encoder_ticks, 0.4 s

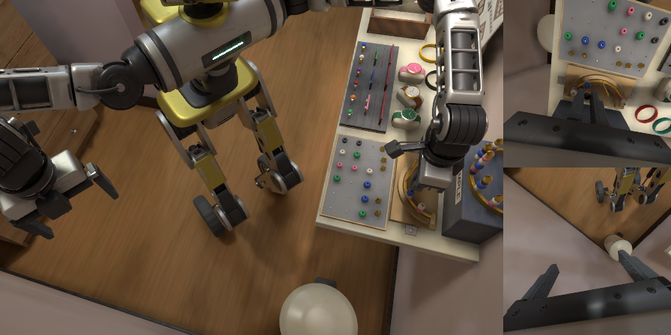R joints 36 116 -8 120 -56 104 -156, 252 -392 272, 0 0 -100, 0 100 0, 110. L joints 108 33 -114 81 -72 79 -98, 519 188 104, 0 0 -100, -63 78 0, 12. Torso joints 354. Base. Camera 627 -238 812, -43 20 -88, 56 82 -9
2452,3363,1960,3415,1411,3227,278,110,3282,2423,748,2971,1227,2948,932,12,354,0,0,2048

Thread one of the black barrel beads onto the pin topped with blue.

2451,3363,1961,3415,1411,3227,279,110,3275,2424,745,2975,1221,2939,936,9,353,0,0,2048
